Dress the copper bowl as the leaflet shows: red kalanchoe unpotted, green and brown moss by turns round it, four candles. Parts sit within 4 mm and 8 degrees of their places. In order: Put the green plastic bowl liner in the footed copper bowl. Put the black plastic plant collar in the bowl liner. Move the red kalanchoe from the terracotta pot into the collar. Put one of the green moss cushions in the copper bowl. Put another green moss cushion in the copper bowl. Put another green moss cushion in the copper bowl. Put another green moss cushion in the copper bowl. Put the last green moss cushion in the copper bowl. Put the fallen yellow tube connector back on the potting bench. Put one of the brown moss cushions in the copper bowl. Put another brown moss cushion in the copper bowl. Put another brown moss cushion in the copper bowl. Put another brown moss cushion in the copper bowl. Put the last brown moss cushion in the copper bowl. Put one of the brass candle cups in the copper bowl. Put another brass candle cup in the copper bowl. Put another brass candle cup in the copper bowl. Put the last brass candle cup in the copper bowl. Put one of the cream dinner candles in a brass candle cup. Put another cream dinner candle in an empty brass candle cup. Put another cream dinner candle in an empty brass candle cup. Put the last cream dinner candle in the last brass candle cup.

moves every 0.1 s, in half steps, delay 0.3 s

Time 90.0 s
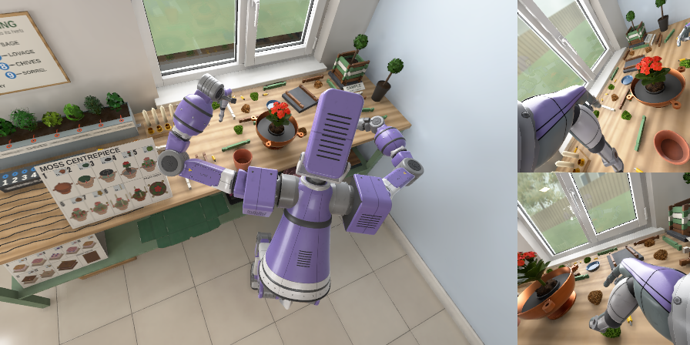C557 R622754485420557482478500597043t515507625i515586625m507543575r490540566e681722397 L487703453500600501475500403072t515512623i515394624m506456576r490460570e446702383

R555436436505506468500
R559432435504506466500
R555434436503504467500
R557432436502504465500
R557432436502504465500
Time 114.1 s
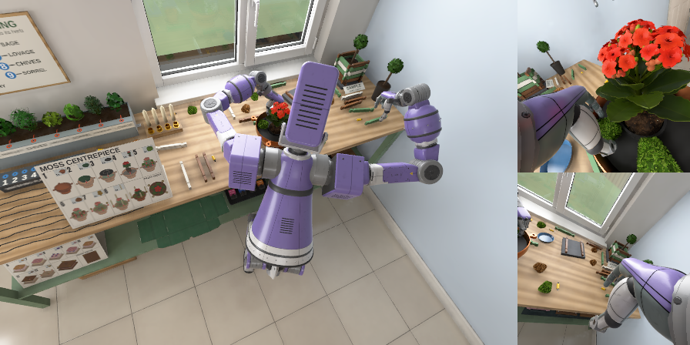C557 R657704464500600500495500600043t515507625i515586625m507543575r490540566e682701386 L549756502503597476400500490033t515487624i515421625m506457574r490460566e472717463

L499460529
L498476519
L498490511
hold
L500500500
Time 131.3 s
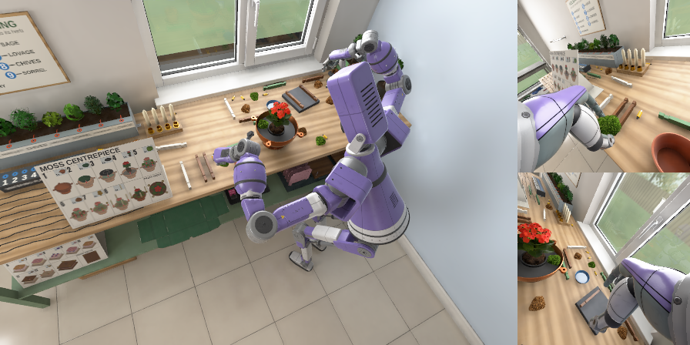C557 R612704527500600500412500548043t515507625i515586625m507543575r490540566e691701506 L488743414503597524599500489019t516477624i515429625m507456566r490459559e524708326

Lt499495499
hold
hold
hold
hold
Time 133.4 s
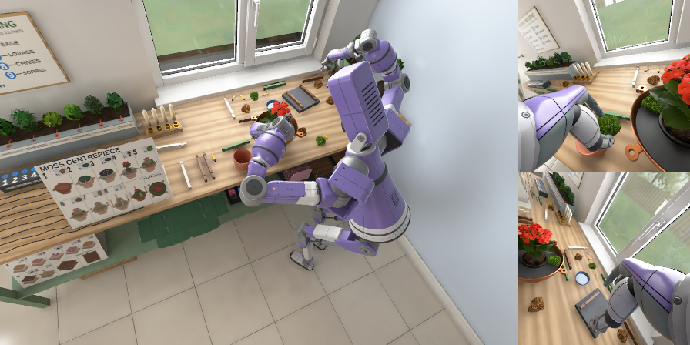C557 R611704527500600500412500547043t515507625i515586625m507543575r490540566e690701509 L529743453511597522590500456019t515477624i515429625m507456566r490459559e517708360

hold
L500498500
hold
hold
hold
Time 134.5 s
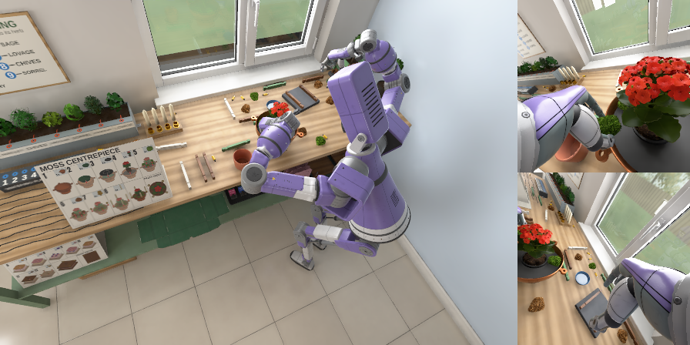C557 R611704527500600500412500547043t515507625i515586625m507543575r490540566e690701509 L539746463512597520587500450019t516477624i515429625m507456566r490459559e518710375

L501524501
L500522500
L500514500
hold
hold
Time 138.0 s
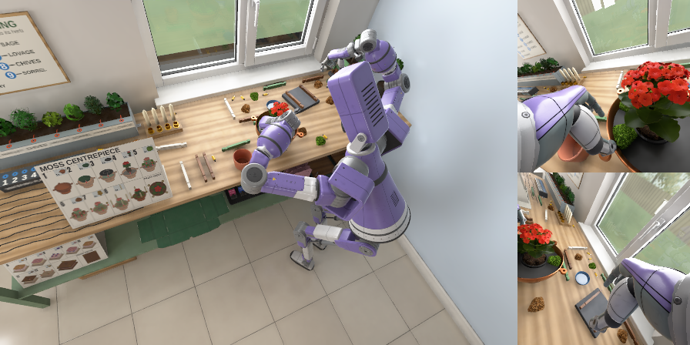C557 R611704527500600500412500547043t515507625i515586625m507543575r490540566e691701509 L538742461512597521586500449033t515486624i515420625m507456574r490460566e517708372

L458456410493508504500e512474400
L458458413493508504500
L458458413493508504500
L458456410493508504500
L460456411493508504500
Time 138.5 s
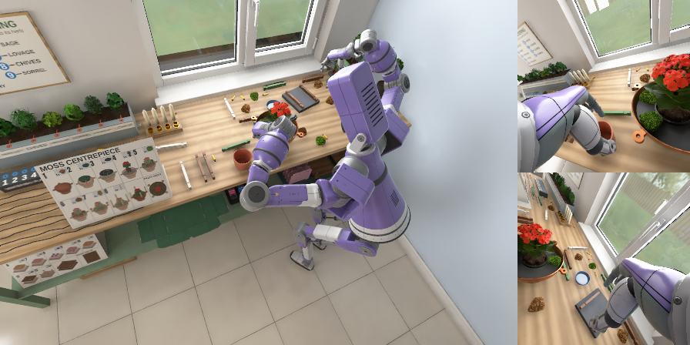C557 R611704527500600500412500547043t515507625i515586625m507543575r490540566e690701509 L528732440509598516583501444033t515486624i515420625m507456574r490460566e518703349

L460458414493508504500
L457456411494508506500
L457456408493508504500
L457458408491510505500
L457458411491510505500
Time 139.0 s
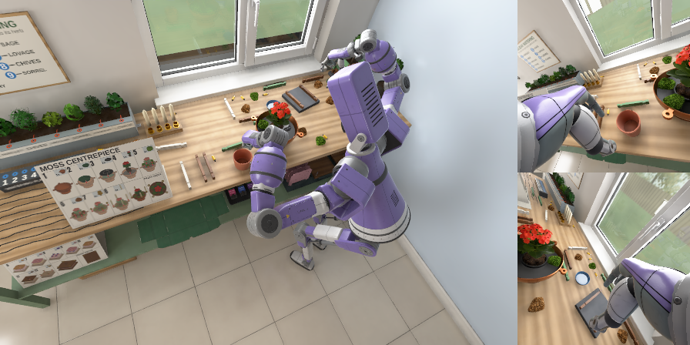C557 R611704527500600500412500547043t515507625i515586625m507543575r490540566e690701509 L517721416506599509578501438033t515486624i515420625m507456574r490460566e527702326

L458458413493508504500
L460458414493506504500
L468466428494506506500
L476474448496506504500
L487486471
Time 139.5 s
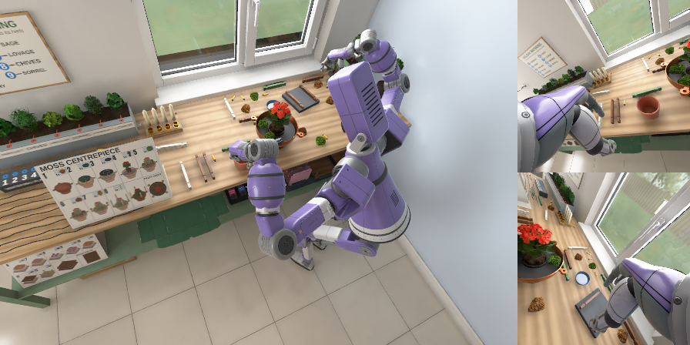C557 R611704527500600500412500547043t515507625i515586625m507543575r490540566e690701509 L506709391502600503573501431033t515486624i515420625m507456574r490460566e537702312

hold
hold
hold
hold
B500500501
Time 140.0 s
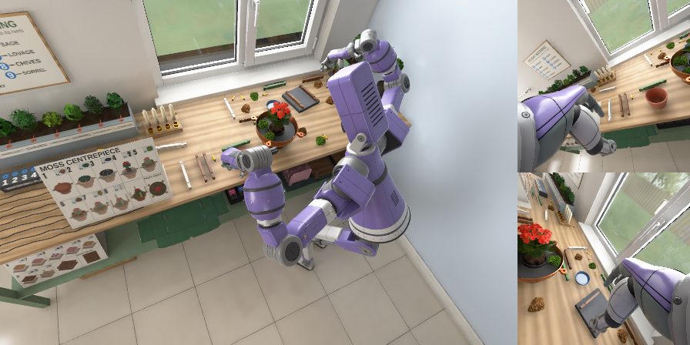C557 R611704527500600500412500547043t515507625i515586625m507543575r490540566e690701509 L500703379500600500570500429033t515486624i515420625m507456574r490460566e540702308

B503499507
B509496520
B515493534
B521490548
B525488558
B529487567
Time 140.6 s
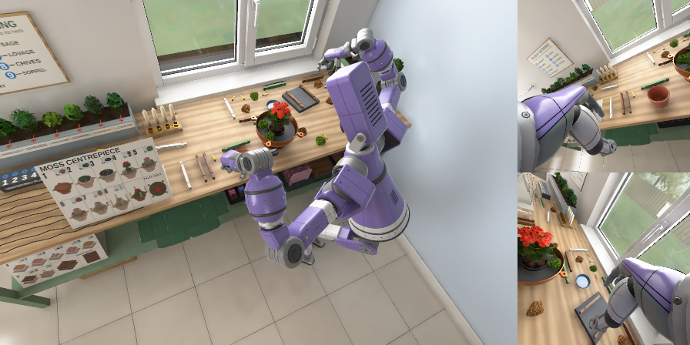C557 R604703528500600500410500543043t515507625i515586625m507543575r490540566e686701511 L500703375499600500573500432033t515486624i515420625m507456574r490460566e541702307

B531487570
B531487572
B531487572
B529488568
B526489560
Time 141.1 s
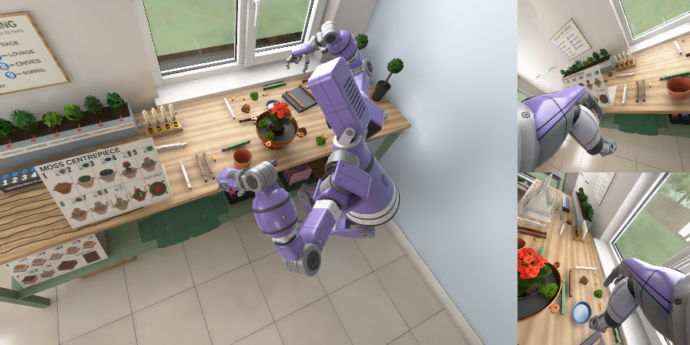C557 R564704530500600500402500521043t515507625i515586625m507543575r490540566e650701532 L498703357500600500587500451033t515486624i515420625m507456574r490460566e553702300

B522490551
B517492539
B511495525
B505498512
hold
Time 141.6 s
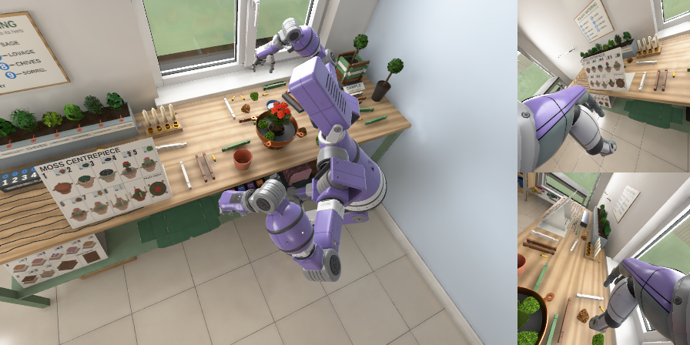C557 R525704521500600500400500498043t515507625i515586625m507543575r490540566e606701544 L501703338500600500596500472033t515486624i515420625m507456574r490460566e569702296

hold
hold
hold
hold
hold
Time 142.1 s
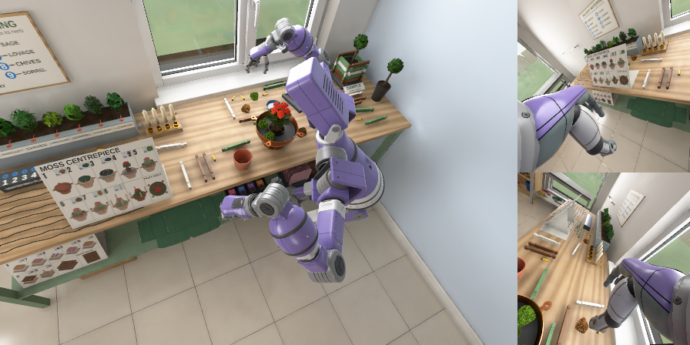C557 R520703519500600500400500495043t515507625i515586625m507543575r490540566e597701545 L502703335500600500597500475033t515486624i515420625m507456574r490460566e572702295

hold
R501524522498498500500t500503500i500495500
R500550545494494499500t500504500i500494500
R500568564491492498500
R499574568491492498500t500503500
R499578570492490500500t500503500
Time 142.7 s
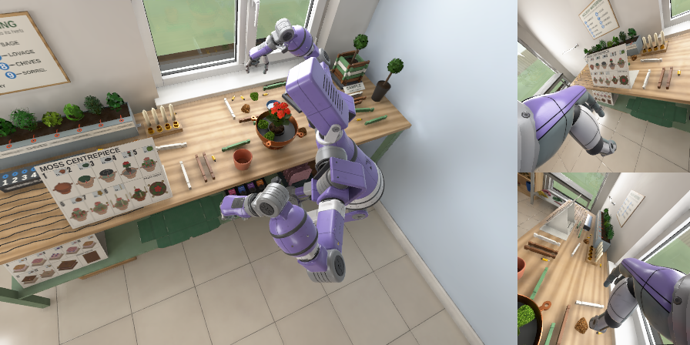C557 R520705521500600499400500494042t515507625i515585625m507543575r490540566e599702545 L502703335500600500597500475033t515486624i515420625m507456574r490460566e572702295

R501578571492490500500t500501500i500497500m500500499
R501576571492492500500t500504500i500493500m500500497r500500497
R499578572491492498500t500499500i500499500m499500500r500499500
R499578570493492497500t500501500i500502500r500500501
R499578570494490499500
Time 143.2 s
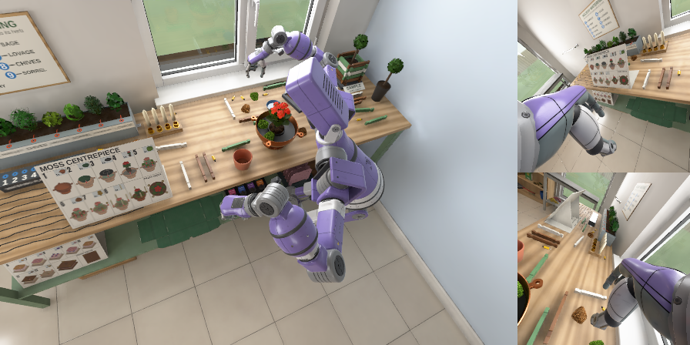C557 R520725539502600491401501485035t515512625i515580625m507543574r490540566e610707545 L502703335500600500597500475033t515486624i515420625m507456574r490460566e572702295

R499578572492490500500
R499580572492492500500
R499578572493492497500
R499574568493492497500
R500562555496492499500
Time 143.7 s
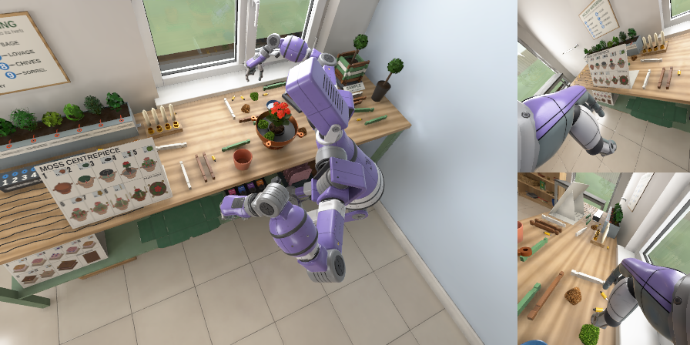C557 R519746558505598483403501477033t515513625i515579625m506543574r490540566e606707545 L502703335500600500597500475033t515486624i515420625m507456574r490460566e572702295

R501546543498494500500
R501524524
R500508508500500498500
hold
hold
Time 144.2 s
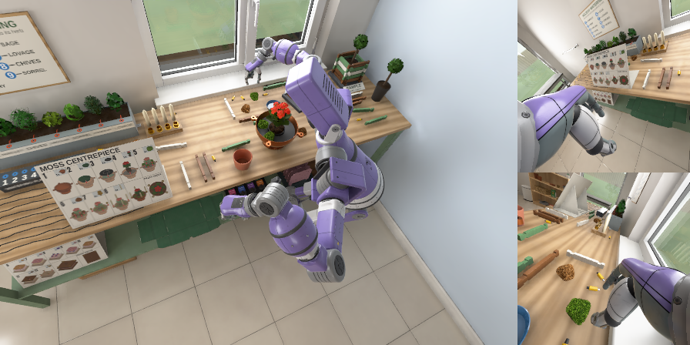C557 R519764574507597477405500469033t515513625i515580625m506543574r490540566e589711544 L502703335500600500597500475033t515486624i515420625m507456574r490460566e572702295

R507516484502504502500
R515534468500506502500
R523548458500506500500
R520554461500506500500
R514552470
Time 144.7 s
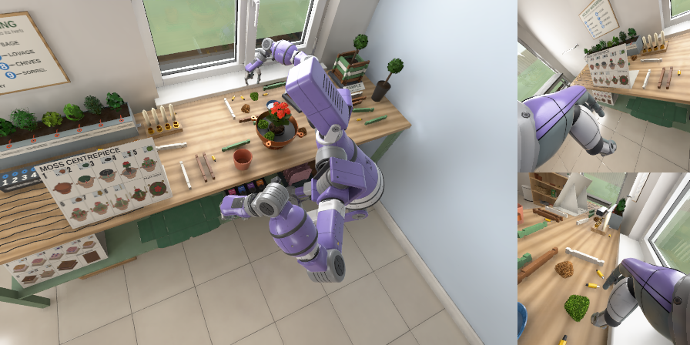C557 R520767574507597477405500470033t515513625i515580625m506543574r490540566e590711544 L501703335500600500597500475033t515486624i515420625m507456574r490460566e572702295

R507542484
R503524493
hold
hold
hold
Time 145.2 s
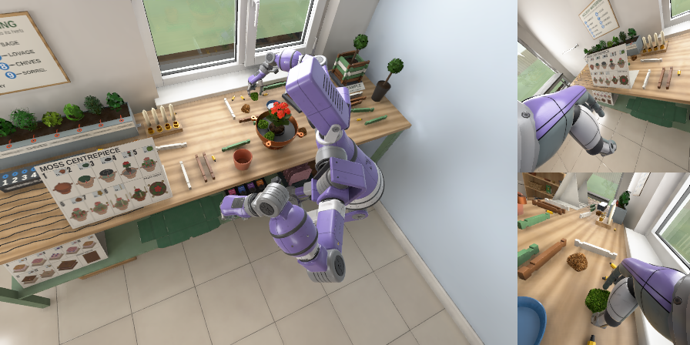C557 R524780565506597477403500474033t515513625i515580625m506543574r490540566e600711545 L502703335500600500597500475033t515486624i515420625m507456574r490460566e572702295

Rt500505500i500495500
hold
Rt500505500
Rt500505500i500495500
hold
Rt500500499i499500500
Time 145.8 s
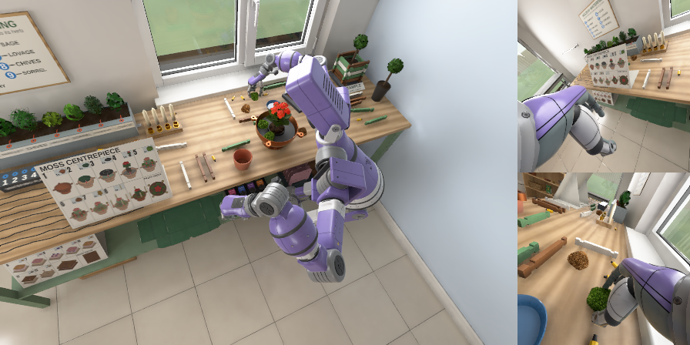C557 R524781565506597477403500474028t515517625i515576625m506543574r490540566e600711545 L502703335500600500597500475033t515486624i515420625m507456574r490460566e572702295

Rt500504499i500496499m501500499r500500498
Rt500505499i500495499m501500497r500500497
Rt500506499i500494499
Rm500500497r500500497
Rm500500497r500500497
Rm500500497
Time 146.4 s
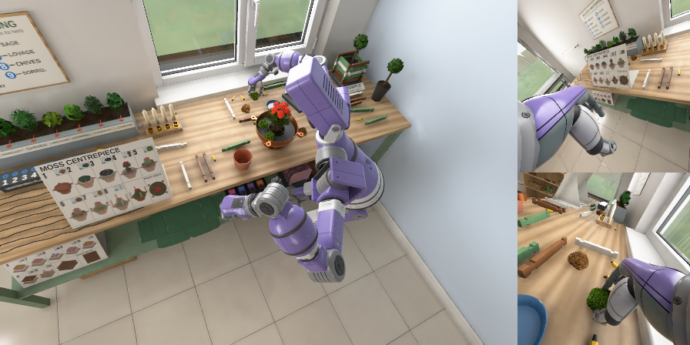C557 R524781565506597477403500474024t515519624i515574625m506543573r490540565e600711545 L502703335500600500597500475033t515486624i515420625m507456574r490460566e572702295

Rm500500497r500501497
R500480500
R500446500500502500500
R497416497500504500500
R491402488500508500500
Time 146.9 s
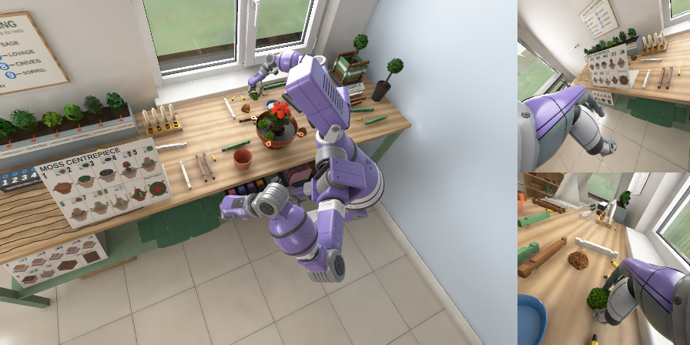C557 R524780565506597477403500474023t515521624i515573625m507544568r490541560e600711545 L502703335500600500597500475033t515486624i515420625m507456574r490460566e572702295

R485396477500514500500
R479398468498518500500i501495500m500501499
R476408466498518500500
R479426472500516500500
R486454483500510500500t500505500i501495499
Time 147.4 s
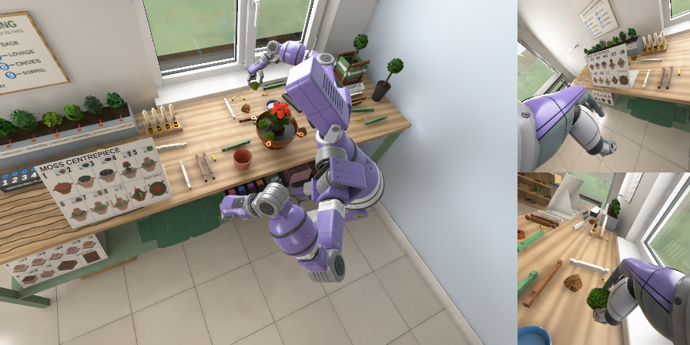C557 R521756561504597477402500482022t515521624i515573625m507543567r490542559e607708545 L502703335500600500597500475033t515486624i515420625m507456574r490460566e572702295

R494480493
hold
Rt500506499i500495499
hold
hold
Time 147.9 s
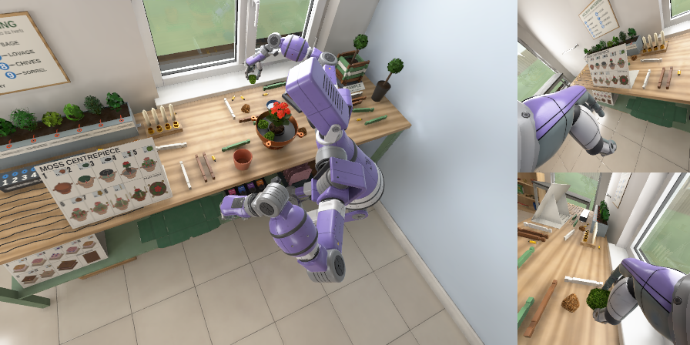C557 R518742556502597476400500492022t515521624i516571625m507544566r490542559e608706545 L502703335500600500597500475033t515486624i515420625m507456574r490460566e572702295

B500502498
B500505495
B500507493
B500509491
B500512489
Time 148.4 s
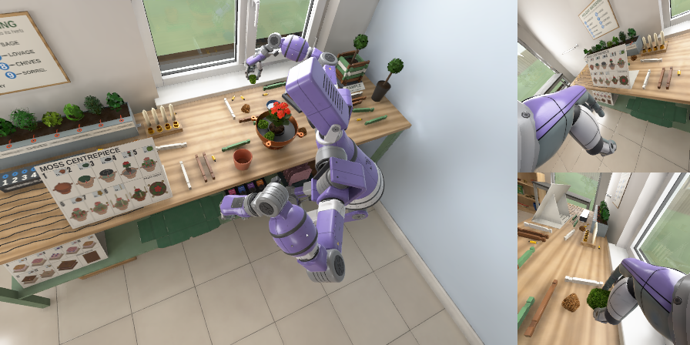C557 R518743556501597476400500492021t515522624i515571625m507544566r490542559e609706544 L501703335500600500597500475033t515486624i515420625m507456574r490460566e571702295

B501514486
B501516484
B500518482
B500520480
B501522478
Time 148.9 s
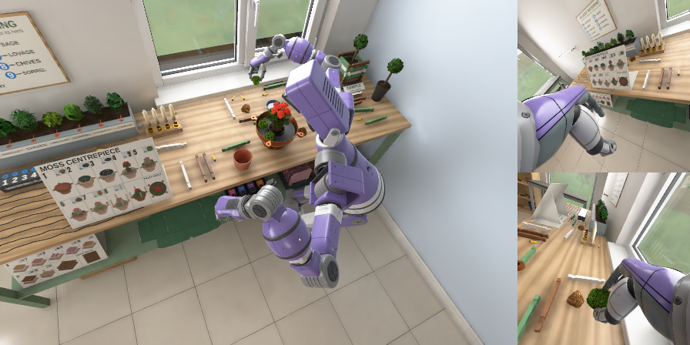C557 R523742554500597476400500496020t515522624i515571625m507544566r490542559e613706539 L497703334500600500596500471033t515486624i515420625m507456574r490460566e566702291

B501524477
B501526475
B501527473
B502530470
B502531470
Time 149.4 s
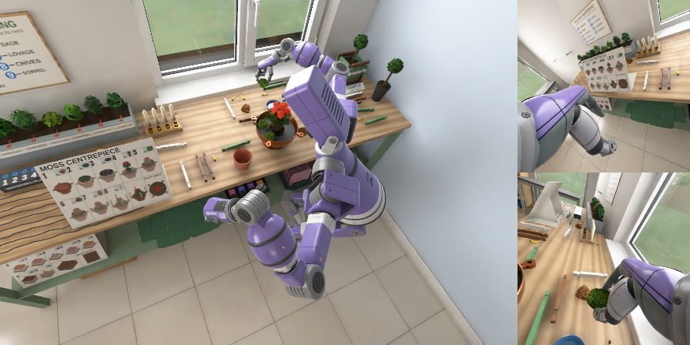C557 R533742549498597476400500505020t515522624i515571625m507544566r490542559e621706528 L489703332500600500593500463033t515486624i515420625m507456574r490460566e555702284

B502533467
B501533467
B501535465
B502537464
B502537464
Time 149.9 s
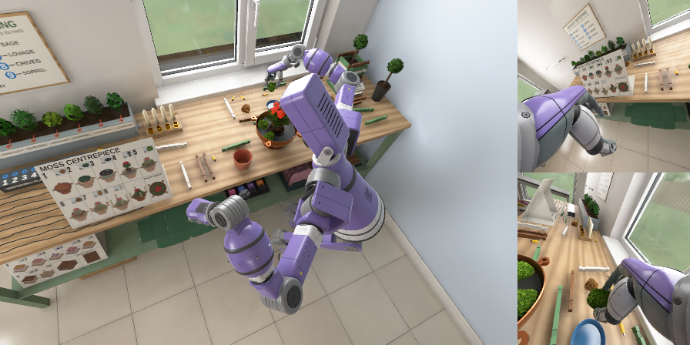C557 R546742541496597477401500516020t515523624i515571625m507544566r490542559e630706510 L477703331500600500588500453033t515486624i515420625m507456574r490460566e537702276

B502537463
B502538461
B502539461
B502541460
B502540461
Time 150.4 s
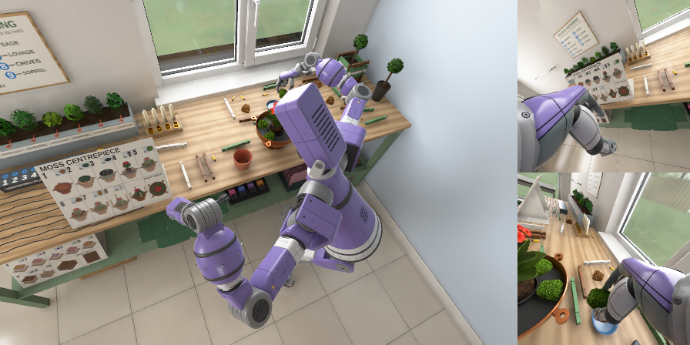C557 R560742530492597477404499530020t515523624i515571625m507544566r490542559e639706488 L463703331500600500581500441033t515486624i515420625m507456574r490460566e515702269

B502540460
B503540460
B503541460
B502541460
B502539461
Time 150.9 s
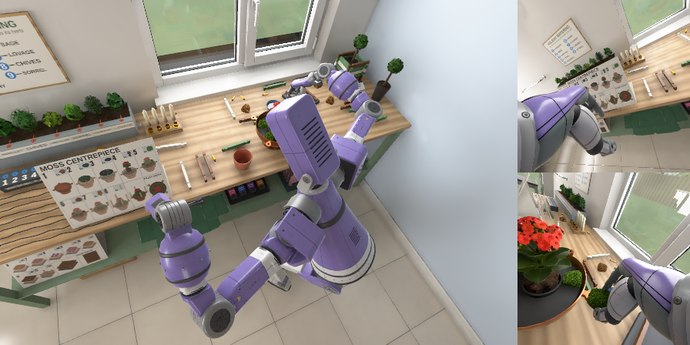C557 R574742516489597479410499544020t515523624i515571625m507544566r490542559e646706462 L448703334500600500571500429033t515486624i515420625m507456574r490460566e490702264

B502539461
B502538462
B502537463
B502537463
B502536464
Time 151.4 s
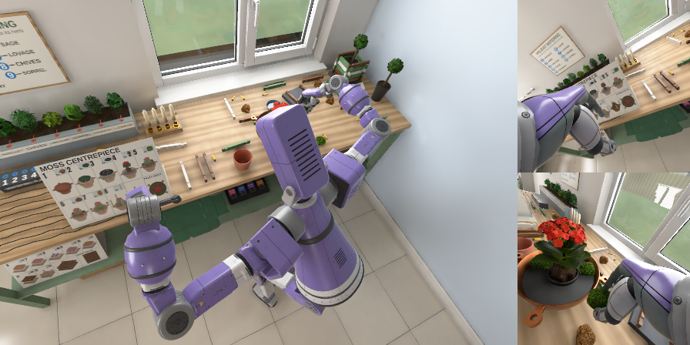C557 R585742500486597481418499557020t515523624i515571625m507544566r490542559e648706436 L433703339500600500559500420033t515486624i515420625m507456574r490460566e464702263

B501534467
B501533468
B501531469
B502530470
B502529471
